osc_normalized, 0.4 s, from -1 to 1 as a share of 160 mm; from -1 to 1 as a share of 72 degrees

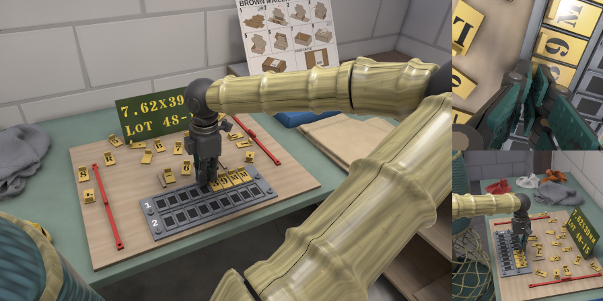R 617 -123 48, 0 -1 -100, -79 -62 0, 5. Base. Camera -9 -295 632, 78 15 -61, 21 -98 2

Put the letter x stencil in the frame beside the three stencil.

[0.002, 0.005, -0.003, 0.000, 0.001, 0.007, 0.71, 0.000, 0.000, 0.000]
